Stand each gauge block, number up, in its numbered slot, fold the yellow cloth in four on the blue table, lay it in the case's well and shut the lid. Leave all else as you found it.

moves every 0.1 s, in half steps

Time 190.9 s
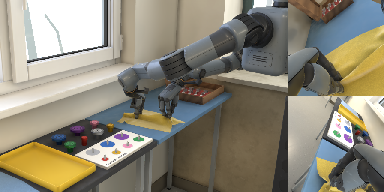C518 R531641631499600500426499433000t515538624i523546623m506548625r486543556e622590698 L498650652499600500464499407000t516466625i524452624m506452626r487460567e528570560

Lt504469488i499512495m500512493r500500498
Lt506457479i498519491m500518488r500500497
Lt507453475i498521489m500519487r500500497
Lr500500497
Lm500517488r500500497
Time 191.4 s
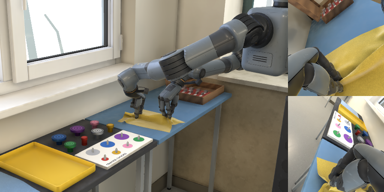C518 R531641631499600500425499433000t515538624i523546623m506548625r486543556e622590698 L498650652499600500464500407000t515465625i523453624m506455623r487460563e528570560

Lr500500497
Lr500500497
hold
Lr500499497
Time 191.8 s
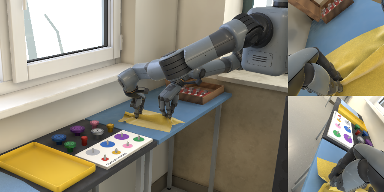C518 R531641632499600500425499433000t515538624i523546623m506548625r486543556e622590698 L498650653499600500464500407000t515465625i523453624m506455623r487460559e528570560

hold
hold
R497502501 Lr500499499
hold
Lr500499499
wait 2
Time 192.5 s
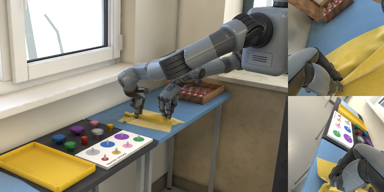C518 R531641631499600500425499433000t515538624i523546623m506548625r486543556e622590697 L498650653499600500464500407000t515465625i523453624m506455623r486457556e528570560

R499500502 L502500497
R500498500 L501484498
R500496500 L500466500
R500494500 L502456501
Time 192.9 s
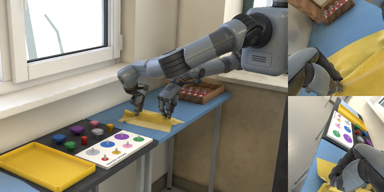C518 R530641632500600500425500433000t515538624i523546623m506548625r486543556e622590698 L498647652500600500463500407000t515465625i523453624m506455623r486457556e527568558

R503494499 L502458501
L500468500e493478495
L498484499
hold
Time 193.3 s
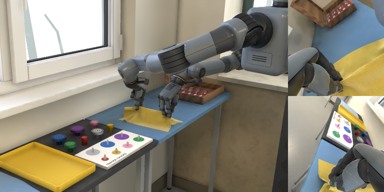C518 R531640632499600500425500433000t515538624i523546623m506548625r486543556e622590698 L498640652500600500463500407000t515465625i523453624m506455623r486457556e526564557

hold
hold
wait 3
R503498499
hold
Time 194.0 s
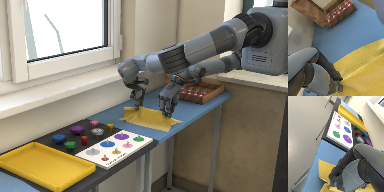C518 R531640631499600500426499433000t515538624i523546623m506548625r486543556e622590698 L498640652500600500463500407000t515465625i523453624m506455623r486457556e526564557

hold
hold
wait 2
R500482500502502504500 L502482501502498504500
R499462497505504506500 L503462499505494506500
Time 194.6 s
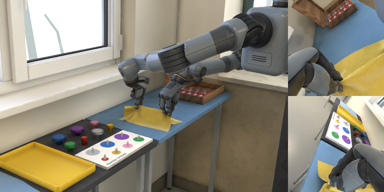C518 R531637631498600501425499434000t515538624i523546624m506548625r486543556e623590698 L498638653498600501465500406000t515465625i523453624m506455623r486457556e526563556

R501446496506506509500 L502446497507490507500
R500438493506506512500 L502438494508490510500
R498436492506506509500 L500436493508492510500
R495438489505504506500 L497438491505494506500
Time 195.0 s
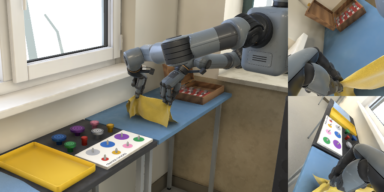C518 R530624630491599506422496437000t515539624i523546624m506548625r486543556e622589699 L498624651490599506471503404000t515465625i523453624m506455623r486457556e528555549

R492440487504502505500 L494442488505496503500
R490446486502502504500 L490446486503498502500
R493454485503500502500 L492454487502498501500
R494464488 L495464489
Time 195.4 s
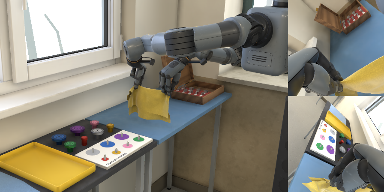C518 R529613627488599508422496438000t515539624i523546624m506548625r486543556e617585698 L496613649489599508473505404000t515465625i523453624m506455623r486457556e529547544

R497480493 L497480493
L498494499
hold
hold
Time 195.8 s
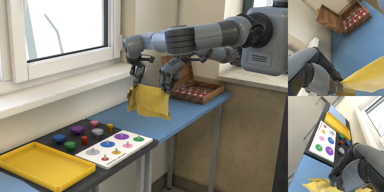C518 R528611626488599508422496438000t515539624i523546624m506548625r486543556e616584697 L496611648489599508473505404000t515465625i523453624m506455623r486457556e529546543

hold
hold
hold
hold
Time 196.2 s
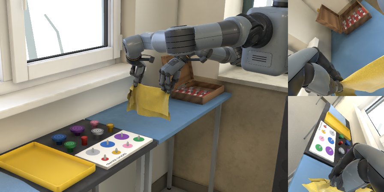C518 R528611626488599508422496438000t515539624i523546624m506548625r486543556e616584698 L496611648489599508473505404000t515465625i523453624m506455623r486457556e529546543

hold
hold
hold
hold
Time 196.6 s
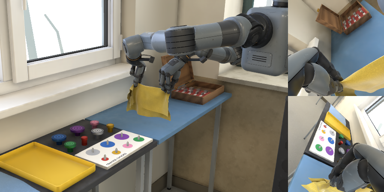C518 R528611626488599508422496438000t515539624i523546624m506548625r486543556e616584698 L496611648489599508473505404000t515465625i523453624m506455623r486457556e529546543

hold
hold
hold
hold
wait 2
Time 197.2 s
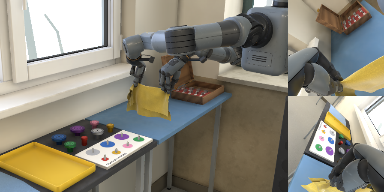C518 R528611626488599508422496438000t515539624i523546624m506548625r486543556e616584698 L496611648489599508473505404000t515465625i523453624m506455623r486457556e529546543

L500500500499510502500
L500500500499522502500
R499500502 L500500500500528500500
L500500500500534500500
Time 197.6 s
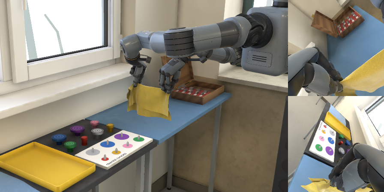C518 R528611626488599508422496438000t515539624i523546624m506548625r486543556e616584698 L496611648489599509460504408000t515464625i523453624m506455623r486457556e528548545

L501500498500536500500
L498500499500536500500
L500500500500536500500e488516528
L500500500498536499500
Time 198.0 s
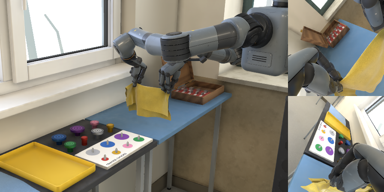C518 R528611627488599508422496438000t515539624i523546624m506548625r486543556e616584698 L496612648492599513436505423000t515464625i523453624m506455623r486457556e526552551

R500500500 L500500500498536499500
L500500500499536502500
L500500500499536502500
R500498500 L501498498498536499500
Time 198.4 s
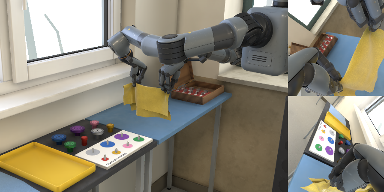C518 R528611627488599508422496438000t515539624i523546624m506548625r486543556e616584698 L496612648495599514419504441000t515464625i523453624m506455623r486457556e524556558

L500500500498530499500
L500500500499522502500
R500500500 L500500500499512502500
hold
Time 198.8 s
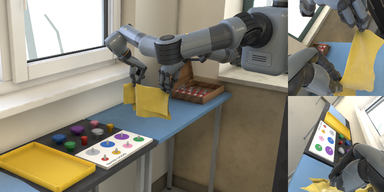C518 R528611627488599508422496438000t515539624i523546624m506548625r486543556e616584698 L496612648498599514409504459000t514464625i523453624m506455623r486457556e522557563

hold
hold
hold
hold
